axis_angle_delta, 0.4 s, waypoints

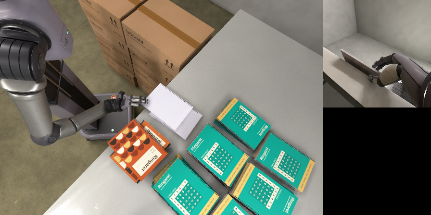R 377 -164 861, 97 -16 -17, 17 -3 99, 20, tips 13 23 104, 20 55 105, 5 56 105, -8 33 56. Camera 416 -447 1575, 5 33 -94, 100 -7 3

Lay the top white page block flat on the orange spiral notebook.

position: 0.2 0.0 0.0; rotation: -0.40 0.29 0.87 0.2; gripper: 1.0; thumb: 0.0 0.3 0.0; index: 0.0 -0.7 0.0; middle: 0.0 -0.5 0.0; ring: 0.0 0.0 -0.1
